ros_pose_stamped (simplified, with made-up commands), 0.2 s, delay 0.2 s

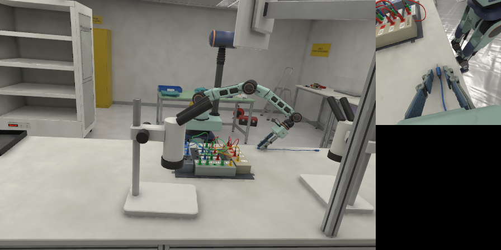R 328 391 24, 1 -67 -74, -100 -1 0, 33. Base. Camera 1754 -259 606, -95 10 -31, 8 99 8
pose: {position: {x: 0.3282, y: 0.3909, z: 0.0241}, orientation: {x: 0.664, y: -0.654, z: 0.258, w: 0.254}}
gripper: {position: 0.0327}
base: {forward: 0.0000, left: 0.0000, turn_left: 0.000}

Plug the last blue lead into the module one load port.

pose: {position: {x: 0.3283, y: 0.3909, z: 0.0221}, orientation: {x: 0.665, y: -0.655, z: 0.255, w: 0.252}}
gripper: {position: 0.0000}
base: {forward: 0.0000, left: -0.0002, turn_left: 0.000}
